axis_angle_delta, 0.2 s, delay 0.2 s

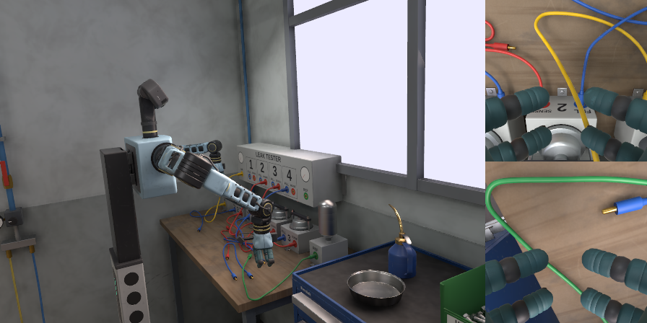R 303 -465 70, -2 0 -100, 32 95 0, 23, tips 19 -20 109, 19 19 109, -19 19 108, -19 -19 109. L 443 281 202, 0 0 -100, 0 100 0, 24, tips 19 20 109, 19 -20 109, -19 -19 109, -19 20 110. Base. Camera -269 -1567 674, 42 89 -17, 90 -44 -7

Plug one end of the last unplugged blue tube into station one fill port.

right position: -3.0 4.8 0.2; rotation: 0.00 0.00 -1.00 42.4; gripper: 2.4; thumb: 0.0 0.0 0.1; index: 0.0 0.1 0.1; middle: 0.0 0.0 0.1; ring: 0.0 -0.1 0.1
left position: 0.0 0.0 0.0; gripper: 2.4; thumb: 0.0 0.0 0.0; index: 0.0 0.0 0.0; middle: 0.0 -0.1 0.0; ring: 0.0 0.0 0.0
base: 0.0 0.0 0.0
